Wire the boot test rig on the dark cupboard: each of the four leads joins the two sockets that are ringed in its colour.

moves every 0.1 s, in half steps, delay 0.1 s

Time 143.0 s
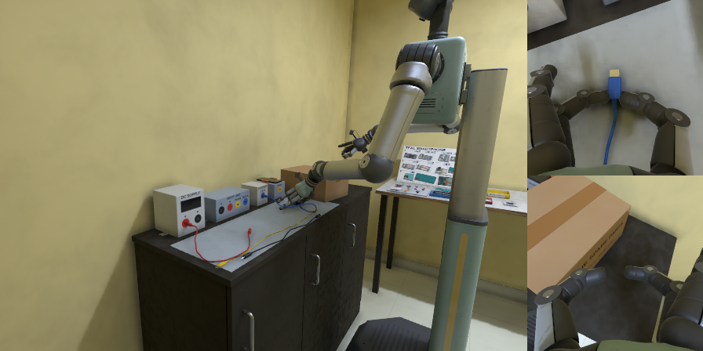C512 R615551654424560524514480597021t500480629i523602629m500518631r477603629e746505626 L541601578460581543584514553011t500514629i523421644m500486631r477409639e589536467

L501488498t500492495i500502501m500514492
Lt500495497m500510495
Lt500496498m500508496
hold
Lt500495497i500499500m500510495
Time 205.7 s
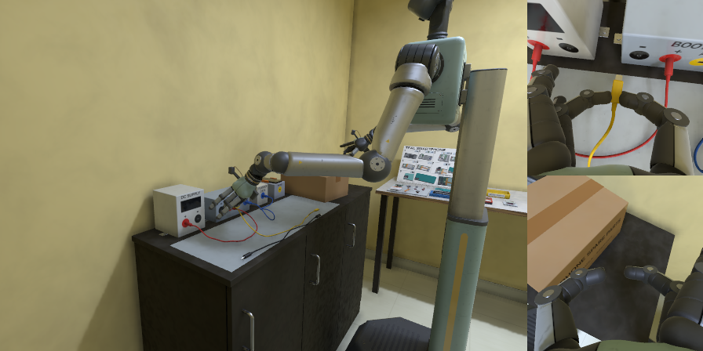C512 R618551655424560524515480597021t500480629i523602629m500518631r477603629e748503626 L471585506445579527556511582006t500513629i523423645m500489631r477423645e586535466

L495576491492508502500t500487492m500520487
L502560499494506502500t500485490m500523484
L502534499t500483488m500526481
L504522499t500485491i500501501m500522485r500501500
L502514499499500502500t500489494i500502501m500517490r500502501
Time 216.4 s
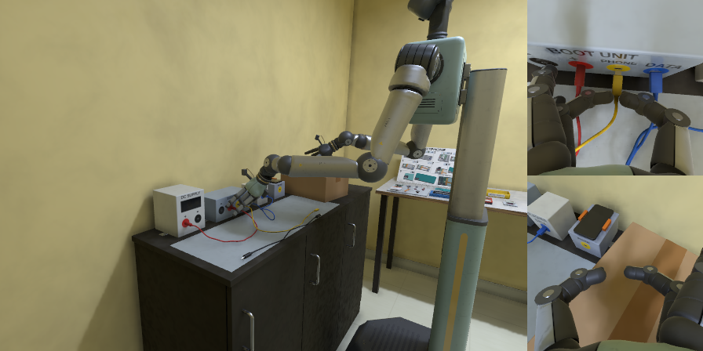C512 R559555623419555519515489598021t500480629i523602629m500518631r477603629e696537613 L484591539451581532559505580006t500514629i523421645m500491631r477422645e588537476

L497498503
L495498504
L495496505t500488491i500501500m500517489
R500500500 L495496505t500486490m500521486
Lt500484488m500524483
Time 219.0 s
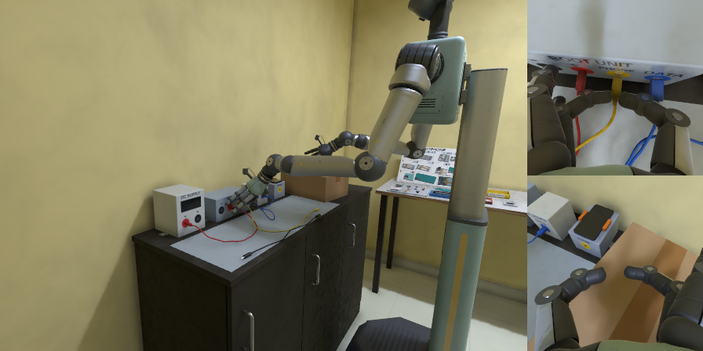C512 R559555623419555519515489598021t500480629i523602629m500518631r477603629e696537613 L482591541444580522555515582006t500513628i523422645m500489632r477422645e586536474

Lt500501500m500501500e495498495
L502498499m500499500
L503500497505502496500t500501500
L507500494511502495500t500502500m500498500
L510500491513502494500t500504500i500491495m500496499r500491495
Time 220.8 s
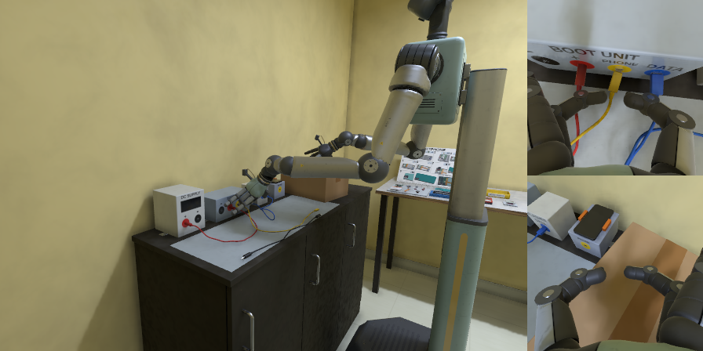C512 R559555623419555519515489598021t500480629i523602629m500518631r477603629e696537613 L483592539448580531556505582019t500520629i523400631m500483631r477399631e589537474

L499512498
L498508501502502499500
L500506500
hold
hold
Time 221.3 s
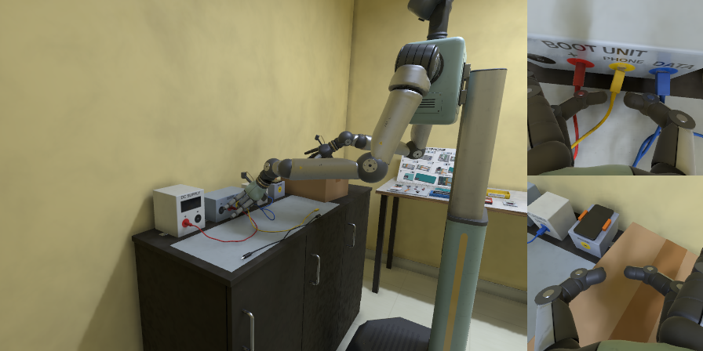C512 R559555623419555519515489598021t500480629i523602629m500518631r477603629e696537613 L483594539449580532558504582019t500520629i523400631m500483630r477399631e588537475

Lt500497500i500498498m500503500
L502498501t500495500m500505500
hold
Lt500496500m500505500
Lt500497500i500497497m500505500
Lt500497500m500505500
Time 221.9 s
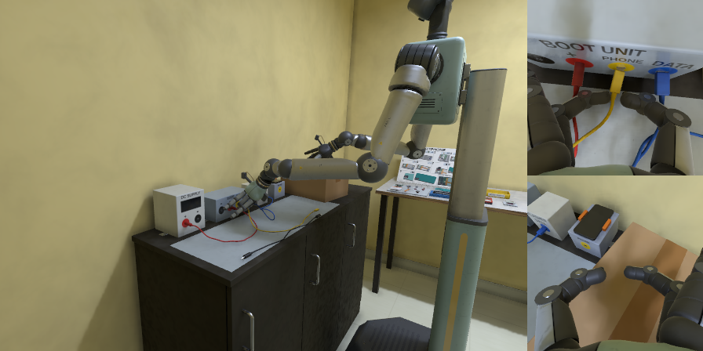C512 R559555623419555519515489598021t500480629i523602629m500518631r477603629e696537613 L483595539449580532558504582010t500515629i523401632m500488630r477399631e588537475

Lt500496500m500505500
Lt500501500m500501500
Lt500493496i500498498m500512493r500500499
Lt500486491i500501501m500522484r500503502
Lt500481486i500504503m500527476r500505504
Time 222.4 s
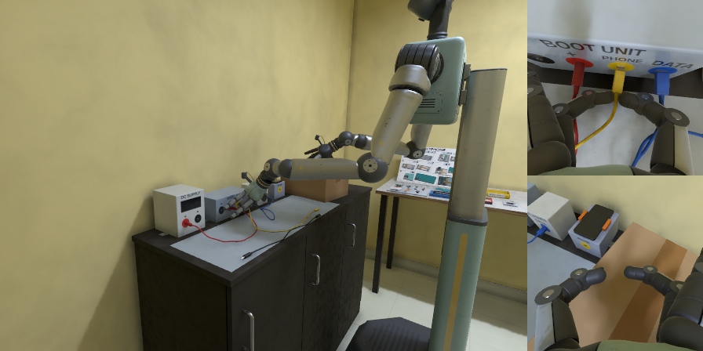C512 R559555623419555519515489598021t500480629i523602629m500518631r477603629e696537613 L483594539449580532558504582003t500513629i523401633m500492630r477400631e588537475

Lt500481486i500505504m500527475r500505504
Li500506504m500527476r500504503
Lt500484490i500506504m500526479r500503502
Lt500486492i500505504m500523483
Lt500484490i500506504m500526479r500501500
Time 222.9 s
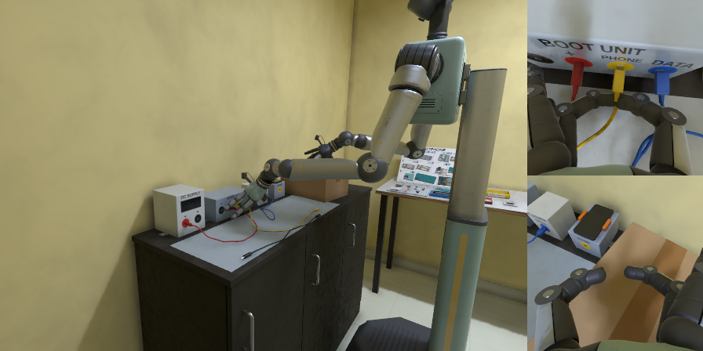C512 R559555623419555519515489598021t500480629i523602629m500518631r477603629e696537613 L483595539449580532558504582000t500508625i523409639m500497627r477410640e588537475

L500500500
L501504502i500502501m500526479r500498499
L501504502t500485491i500501500m500525481
L499502502t500484490i500501500m500526479
L497500503i500503501
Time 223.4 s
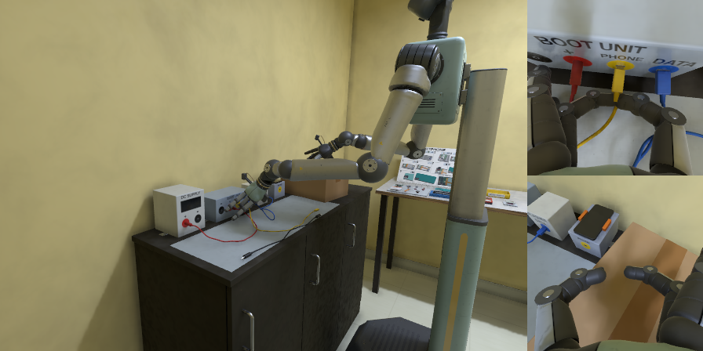C512 R559555623419555519515489598021t500480629i523602629m500518631r477603629e696537613 L483596539449580532558504582000t500508625i523415642m500497627r477414642e588537475

L495498505i500504502
Li500505502
Li500504502
Li500504502
Li500502501
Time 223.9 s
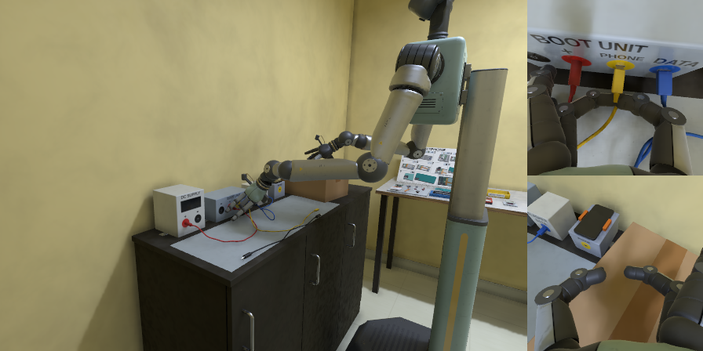C512 R559555623419555519515489598021t500480629i523602629m500518631r477603629e696537613 L483596539449580532558504582000t500508625i523421645m500497627r477412641e588537475

hold
hold
L495494505
L494494508
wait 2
L491494506
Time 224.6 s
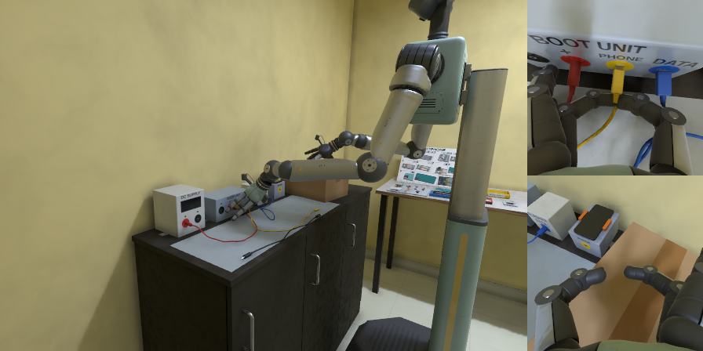C512 R559555623419555519515489598021t500480629i523602629m500518631r477603629e696537613 L483596540449580532558504582000t500508625i523422645m500497627r477412641e588537475

L491494506502498499500
L490492509502496499500
L490492509500496500500
hold
hold
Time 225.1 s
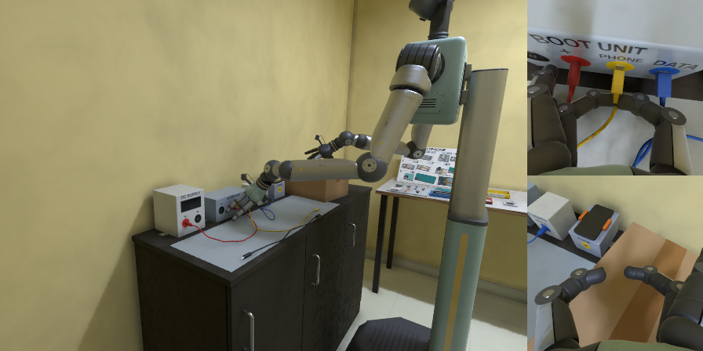C512 R559555623419555519515489598021t500480629i523602629m500518631r477603629e696537613 L483596540449580532556503583000t500508625i523422645m500497627r477412641e588537476

hold
L488492509
L486492510
hold
hold
hold
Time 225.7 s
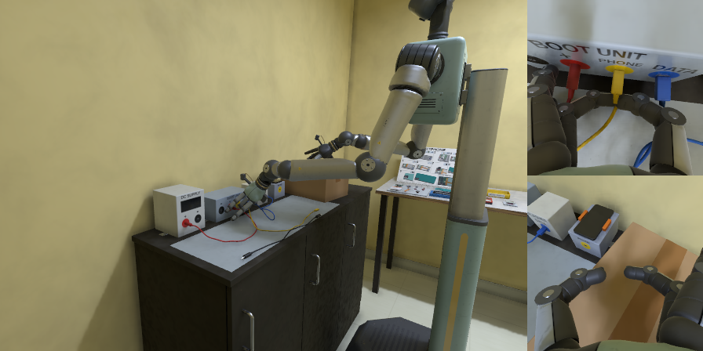C512 R559555623419555519515489598021t500480629i523602629m500518631r477603629e695537613 L482596540449580531556503583000t500508625i523422645m500497627r477412641e587537477

L499494502m500525480
L504498499t500489494i500494497m500518487r500496497
Lt500499500i500486492m500503498r500490492
L504498499t500507503i500482489m500490503r500491493
Lt500508503i500484489m500489504r500492494
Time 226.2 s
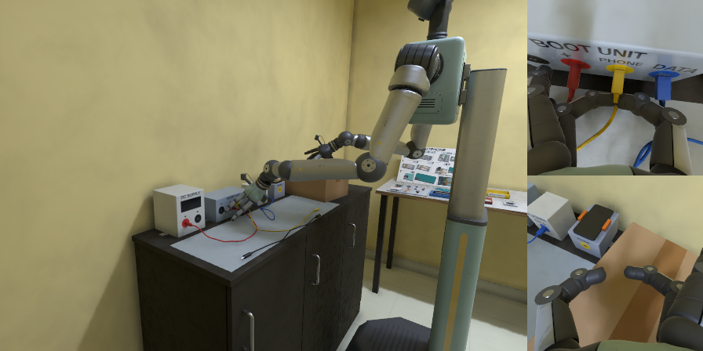C512 R559555623419555519515489598021t500480629i523602629m500518631r477603629e696537613 L482596540449580532556503583000t500509626i523413641m500495627r477409639e588537476

Lt500508503i500487490m500489504
L502500499i500492494m500495502r500495496
Lm500499500r500496497
Lr500496497
Lr500496497
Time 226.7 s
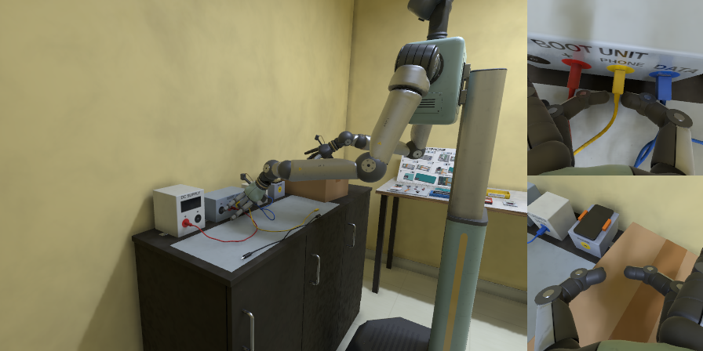C512 R559555623419555519515489598021t500480629i523602629m500518631r477603629e696537613 L482596540449580532556503583013t500516629i523397629m500485631r477403635e588537476

L504498501r500496496
L506486500r500496496
L508472498
L507460496t500501500
L507458496t500499500e500498494
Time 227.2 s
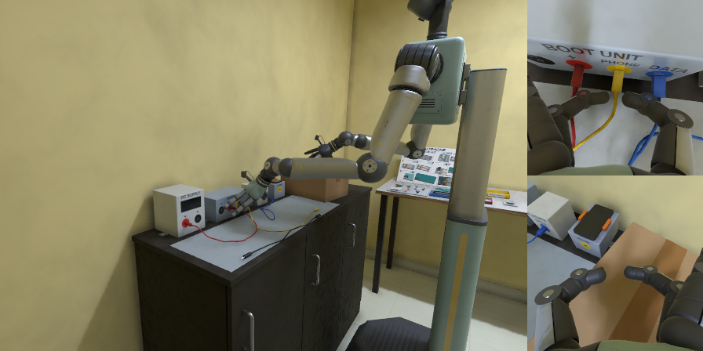C512 R559555623419555519515489598021t500480629i523602629m500518631r477603629e696537613 L483592540449580532556503583015t500518629i523397629m500485630r477398630e589537476

L505470496
hold
hold
hold
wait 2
L518496520493500504500t500503499m500496500
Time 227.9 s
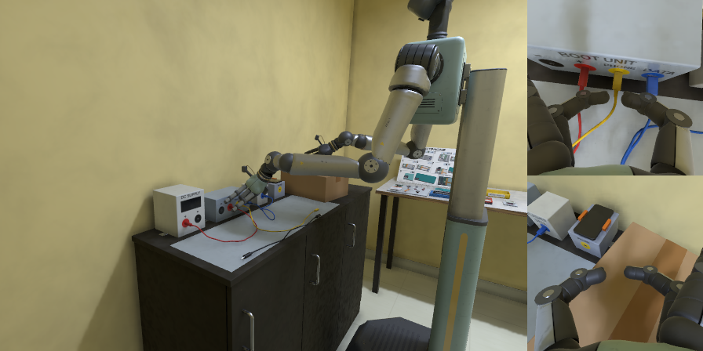C512 R559555623419555519515489598021t500480629i523602629m500518631r477603629e696537613 L484588539449580531556503583014t500517629i523397629m500485630r477398629e589537475

L532496541488498508500
L538494550486498508500t500503500
L537496544488500508500
L524498527491500505500
L508498508
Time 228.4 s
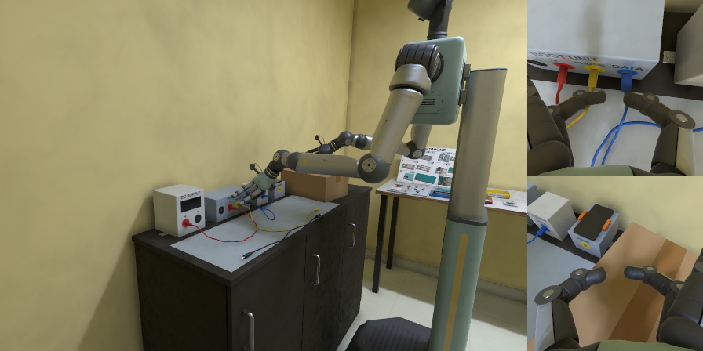C512 R559555623419555519515489598021t500480629i523602629m500518631r477603629e696537613 L491587549444580523555515582020t500520629i523397629m500482630r477398629e589537473

hold
hold
L495516505502494499500
L491530511502488499500
L492522508
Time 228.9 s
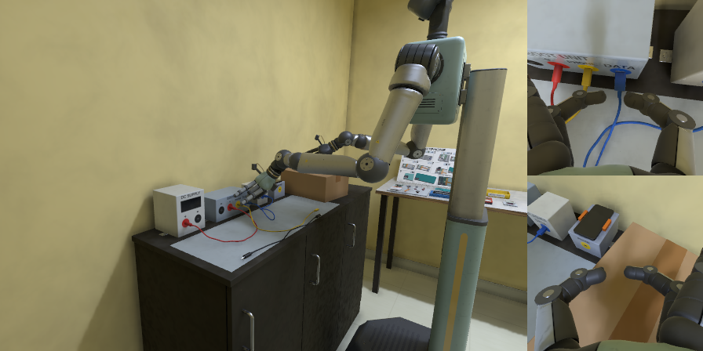C512 R559555623419555519515489598021t500480629i523602629m500518631r477603629e696537613 L491589550443580521553516583021t500520629i523397629m500482630r477398629e588537474

hold
L501498498501498502500
hold
hold
Lt500497500m500502500
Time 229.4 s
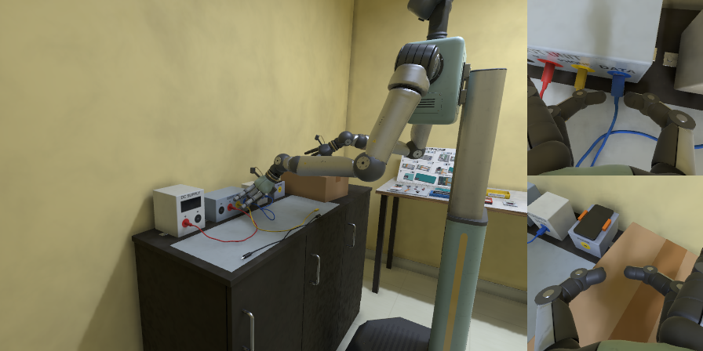C512 R559555623419555519515489598021t500480629i523602629m500518631r477603629e696537613 L489592551442579519550516585021t500520629i523397629m500482630r477398629e587537476

Lt500494500m500505500
hold
Lt500498500m500505500
Lt500502500m500505500
Lm500505500
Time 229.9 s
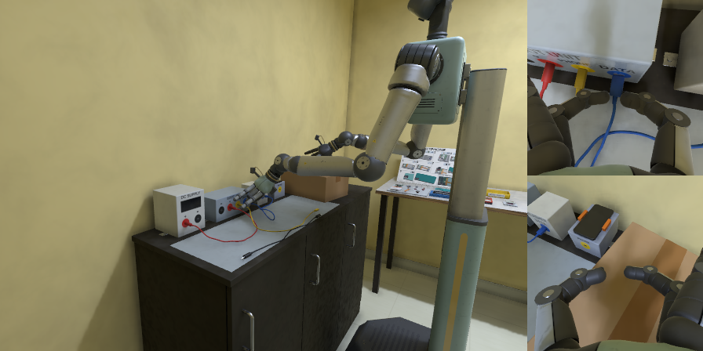C512 R559555623419555519515489598021t500480629i523602629m500518631r477603629e696537613 L489592551442579519550516585011t500515629i523397629m500486631r477398629e587537476

Lt500497498i500501501m500506497r500501501
Lt500487492i500503503m500517488r500504503
Lt500480487i500506505m500526478r500506505
Lt500479485i500508506m500529474r500506505
Lt500477484i500506505m500531473r500506505
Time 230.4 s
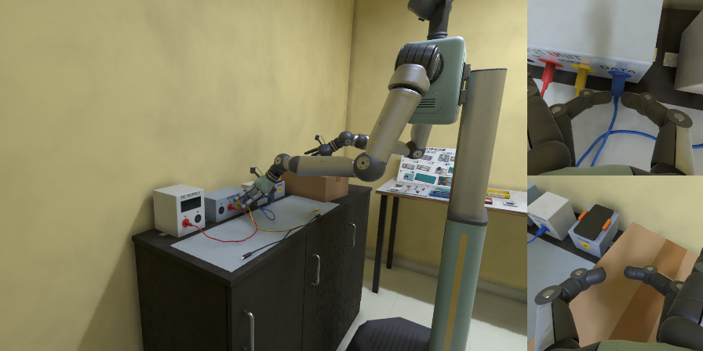C512 R559555623419555519515489598021t500480629i523602629m500518631r477603629e696537613 L489592551442579519550516585010t500516629i523402633m500488631r477402633e587537476

Li500506505r500507505
Li500507505r500507504
Li500505504m500532472r500507504
Li500503502r500507504
L499500498498502501500i500503502r500506504
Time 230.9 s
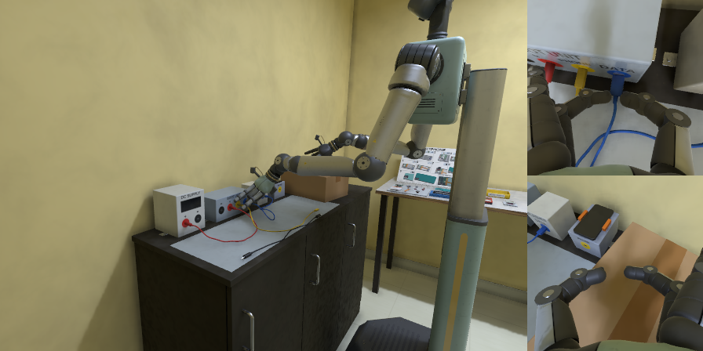C512 R559555623419555519515489598021t500480629i523602629m500518631r477603629e696537613 L490592551442579519550515585010t500515630i523410639m500488632r477411639e587537476

L498498499498506501500i500502501m500532471r500506503
L496498499500510500500r500506503
L494498502500510500500i500501501r500506503
L492496502500510500500i500503501
L489496505i500502501
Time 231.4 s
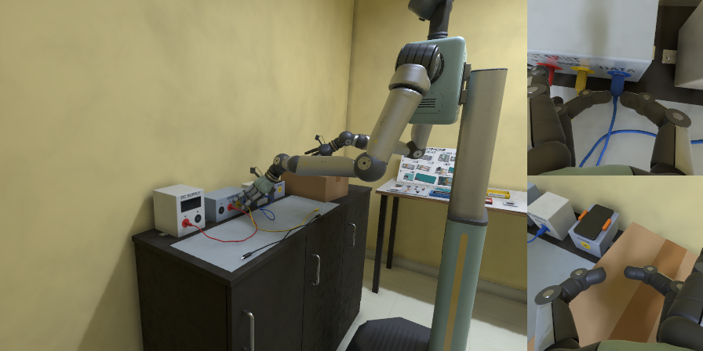C512 R559555623419555519515489598021t500480629i523602629m500518631r477603629e696537613 L489592550444580522555516582010t500515629i523413641m500488632r477420644e587537476

L489496507
L489496507i500503501
hold
hold
L489496507502498501500i500504502
L490496509502494501500e486494504
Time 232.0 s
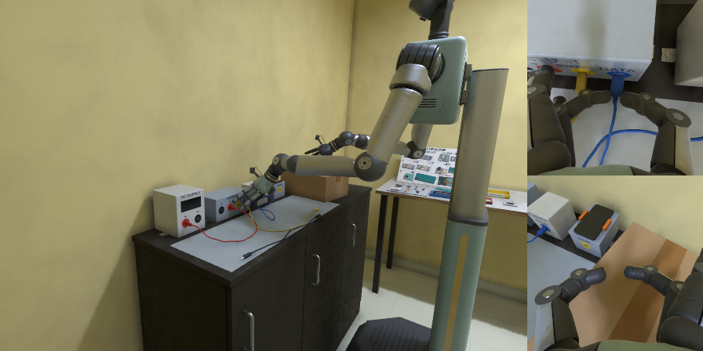C512 R559555623419555519515489598021t500480629i523602629m500518631r477603629e695537613 L489592550445580523557516581010t500515629i523418643m500488632r477423645e587537476

L488496509e485494504
L491498506501498502500e491498506
hold
hold
hold
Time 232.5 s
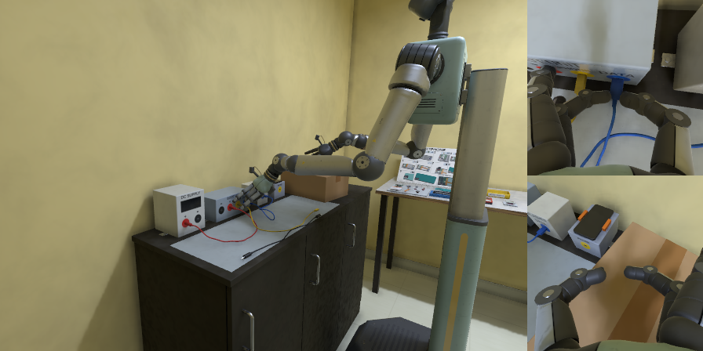C512 R559555623419555519515489598021t500480629i523602629m500518631r477603629e696537613 L488591551443580522554515583010t500515629i523420644m500488632r477423645e586536477

L496498501
L499498498t500479485i500503501m500533470
L501500498
L503500497498502501500
hold
hold
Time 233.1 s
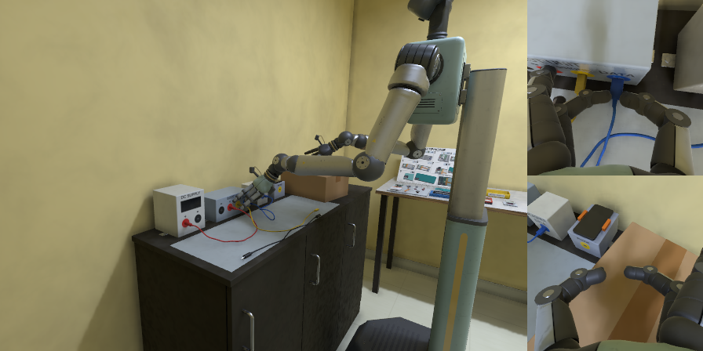C512 R559555623419555519515489598021t500480629i523602629m500518631r477603629e696537613 L488591551443579522554516583009t500515629i523420644m500488632r477423645e586536476

R517486518502502499500 Lt500486491i500501501m500524482
R536474540506504498500 L505496496t500496498i500501500m500507496
R548464555509504495500e531484529 L521480492501504502500t500501500i500501500m500499500
R555458566511506495500e532478535 L540464487501508504500i500500499
R559454571513508494500e532476535 L553462488504514514500t500502500i500498499m500498500r500498499
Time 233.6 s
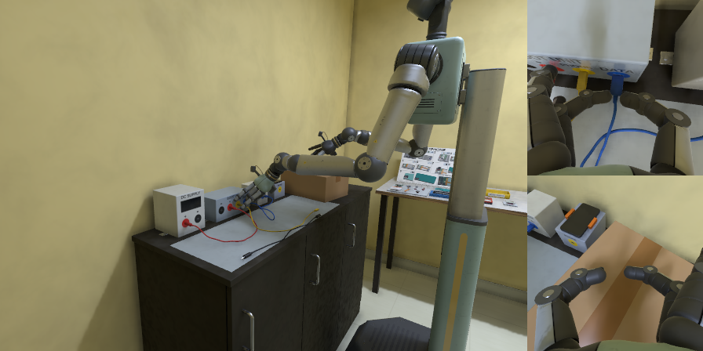C512 R567550633421556524517484597021t500480629i523602629m500518631r477603629e701535616 L491589550443579523555516582009t500515629i523421644m500488632r477423645e587537474

R560456569514508492500e530478533 L556472493508522521500t500504500i500487493m500495499r500487493
R558456569514508492500e527476532 L555482497510528522500t500505500i500486492m500495499r500486492
R556456570514508492500e527476530 L552486500510530520500t500503500i500484490m500496499r500486492
R555456572515508494500e525474531 L552490502509530518500i500488492r500488492
R554458568513508494500e525474531 L553494504511530516500i500491494r500490492
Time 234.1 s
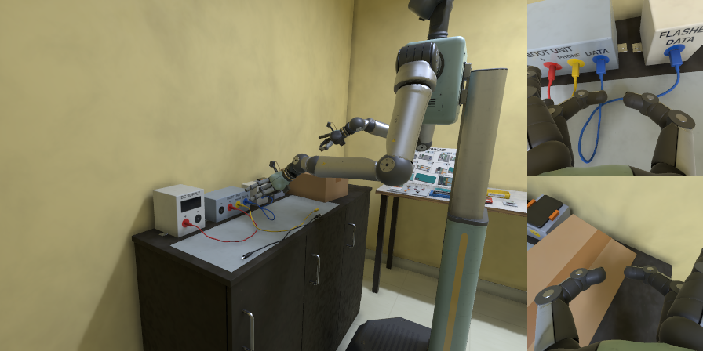C512 R583538652427557537523470592021t500480629i523602629m500518631r477603629e710528625 L505583549438566542569521569019t500519629i523405635m500483631r477407637e597536456

R546464556509506495500e519476526 L551496503510532514500r500493494
R536474540505504496500 L551496503509534512500i500498498r500495496
R520486521 L551496503508536508500
R505494505 L547496504508536506500i500497498
L547496504505536505500
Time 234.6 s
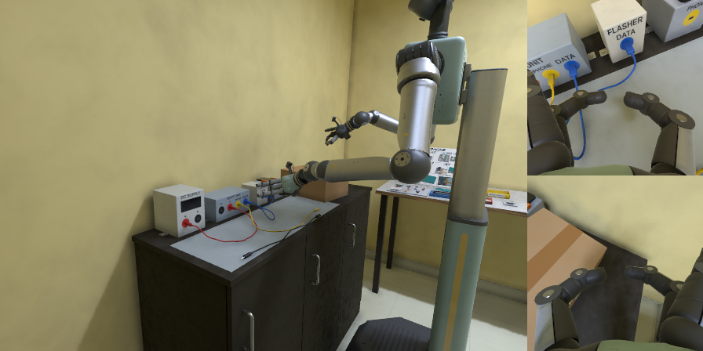C512 R592531664430557543526464590021t500480629i523602629m500518631r477603629e715523630 L519581550448555566585524547020t500520629i523400631m500482631r477397629e601530442

L547498504502536501500i500498498
L547496504500536500500
L549496505498536501500
L549494505496536499500
L547494506493536498500e451470488
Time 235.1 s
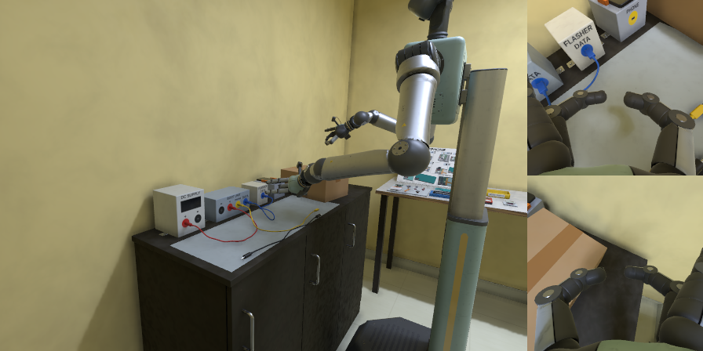C512 R592531664430557543526463589021t500480629i523602629m500518631r477603629e715523631 L533580552472554580595525517020t500520629i523397629m500482631r477397629e596524435

L545494506491536496500
L545496506489534497500
L547496506487534497500
L547498506485534498500
L547502506483532498500
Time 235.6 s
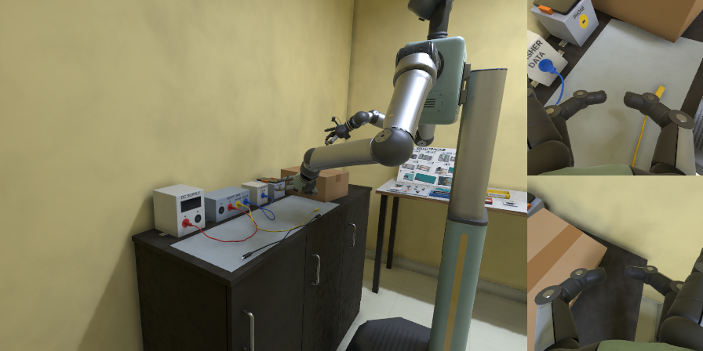C512 R592531664430557543526463589021t500480629i523602629m500518631r477603629e715523631 L546580553500562578596522483020t500520629i523397629m500482631r477397629e584517433

L545506506482530501500
L543514507478530504500
L541522507478530504500
L537530506476528504500
L531538506476526504500
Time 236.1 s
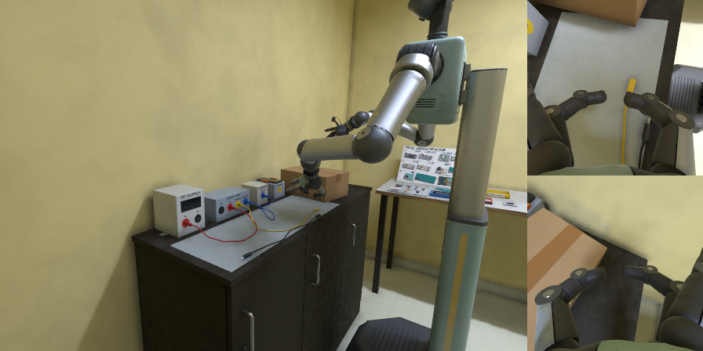C512 R592531664430557543526463589021t500480629i523602629m500518631r477603629e715523631 L559585555520577561585517450020t500520629i523397629m500482631r477397629e573517444

L519550503483522505500
L513554501492518502500
L508534500498510501500
hold
hold
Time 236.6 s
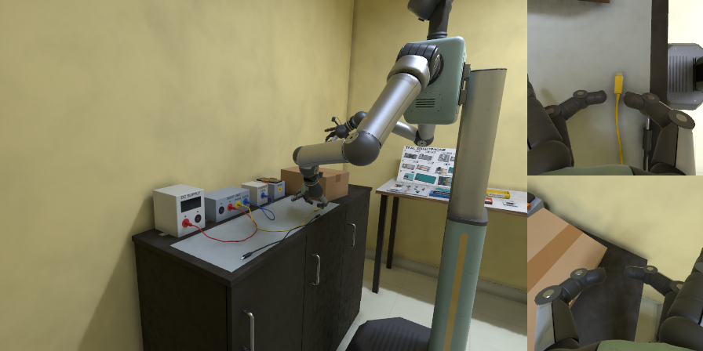C512 R592531664430557543526463589021t500480629i523602629m500518631r477603629e715523631 L562595556526582551577515438020t500520629i523397629m500482631r477397629e571520451

hold
hold
hold
L500500500
hold
L499498498
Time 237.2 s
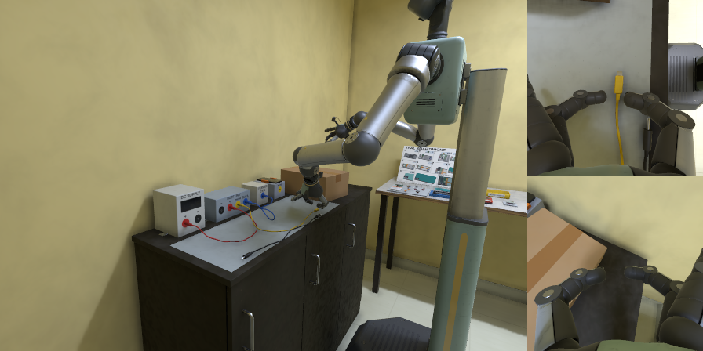C512 R592531664430557543526463589021t500480629i523602629m500518631r477603629e715523631 L562595556525582551577515438020t500520629i523397629m500482631r477397629e571520451

hold
hold
hold
L499518498498504499500
L499534496495506495500
L499532496
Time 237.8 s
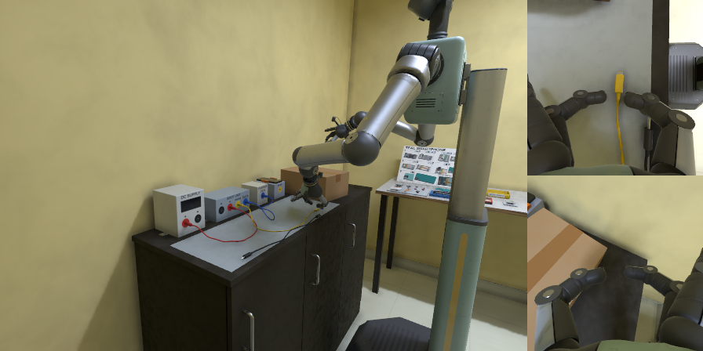C512 R592531664430557543526463589021t500480629i523602629m500518631r477603629e715523631 L562597555526582551576514437020t500520629i523397629m500482631r477397629e570520452

L499522496
L501510498
hold
Lt500500501
hold
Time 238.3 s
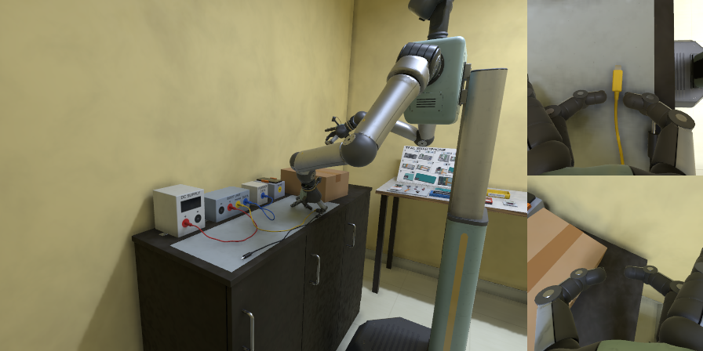C512 R592531663430557543526463589021t500480629i523602629m500518631r477603629e715523631 L562601555529582549576512436019t500519628i523397629m500482631r477397629e570521455

Lt500500501m500502499
Lt500496501m500505500
Lm500505500
Lm500505500
Lt500497501m500505500
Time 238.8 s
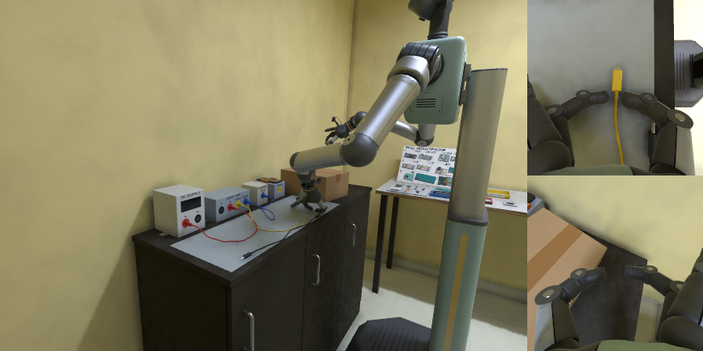C512 R592531664430557543526463589021t500480629i523602629m500518631r477603629e715523631 L562601555529583549576511436013t500516628i523397629m500486631r477397629e570521455

Lm500505500
Lt500497501m500505500
Lt500497501m500505500
Lt500502501m500501500
Lt500498499i500502502m500505497r500501501
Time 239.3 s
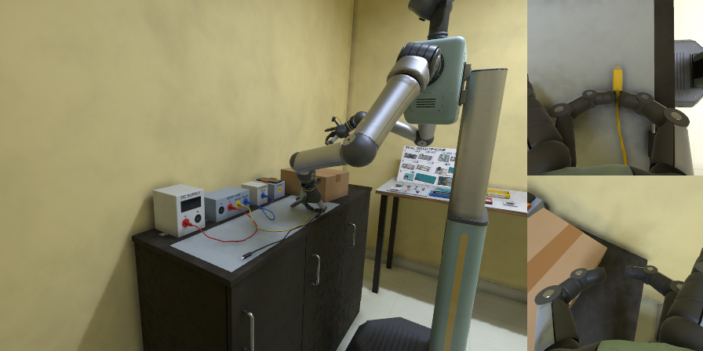C512 R592531664430557543526463589021t500480629i523602629m500518631r477603629e715523631 L561601555529583549576511436002t500512628i523397629m500493631r477397629e570521455

Lt500495498i500506505m500509495r500504503
Lt500493497i500506505m500512493r500507506
Li500506505m500511493r500506505
Li500506505m500512493r500506505
Lt500492496i500506505r500506505
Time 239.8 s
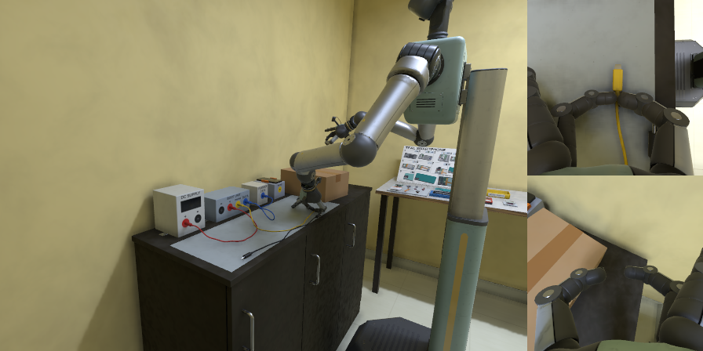C512 R592531664430557543526463589021t500480629i523602629m500518631r477603629e715523631 L561601555529583549576512436000t500512628i523403634m500495630r477403634e570521455

Lt500490495i500507505m500514491r500506505
L502496499t500484489i500503502m500522483
L502488499t500480485m500528475
L504484499t500480486i500502501m500527476r500504503
L503478497500496500500t500482487i500503502m500527476
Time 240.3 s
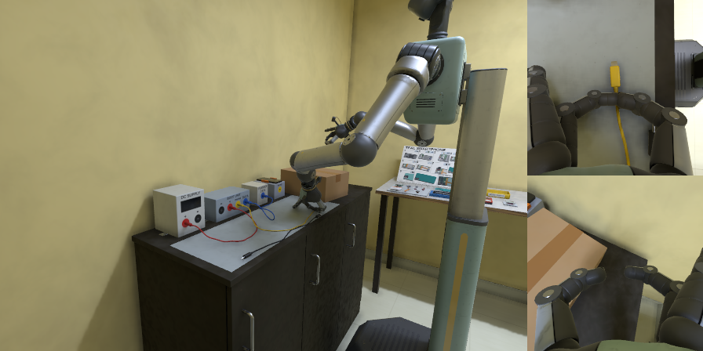C512 R592531664430557543526463589021t500480629i523602629m500518631r477603629e715523631 L561600555528583549576512436000t500509627i523410639m500498628r477409638e570521455

L503460497500486500500t500482487i500504502
L504450499499478498500i500504502
L502466499
L500488500502494499500t500482486i500504502r500501500
Lt500483487i500505503m500526476r500502501
